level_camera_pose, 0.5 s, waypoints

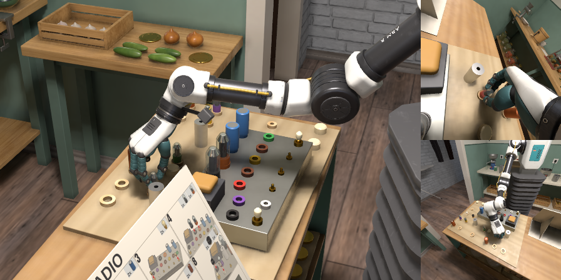R -129 824 1151, 0 100 0, -82 0 -58, 15, tips 15 29 125, 24 61 126, 6 58 126, -10 40 66, -21 40 59. Base. Camera 882, 0 53 85, 100 0 0
R468706538500600500418500442015t500500500i500500500m500500500r500500500l500500500 B500500500

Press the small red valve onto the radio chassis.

R468706537500600500418500442000t501514496i499493498m500495497r500500495l500500497 B501500500
